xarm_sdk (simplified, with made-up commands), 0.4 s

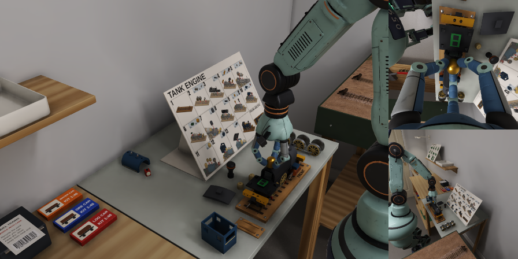R 226 -147 127, 0 0 -100, 71 -71 0, 19, tips 0 -18 146, 15 8 146, -15 9 146. Base. Camera 191 708 744, 24 -82 -52, -96 -26 -3
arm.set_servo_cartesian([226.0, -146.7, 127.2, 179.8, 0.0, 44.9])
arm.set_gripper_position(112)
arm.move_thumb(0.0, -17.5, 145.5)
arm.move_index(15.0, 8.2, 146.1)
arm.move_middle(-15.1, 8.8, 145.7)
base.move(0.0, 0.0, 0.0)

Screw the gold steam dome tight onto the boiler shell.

arm.set_servo_cartesian([226.0, -146.8, 128.1, 179.9, 0.0, -5.8])
arm.set_gripper_position(23)
arm.move_thumb(0.0, -0.7, 136.6)
arm.move_index(-8.7, -4.5, 131.3)
arm.move_middle(6.9, -3.9, 131.8)
base.move(0.1, -0.1, 0.0)
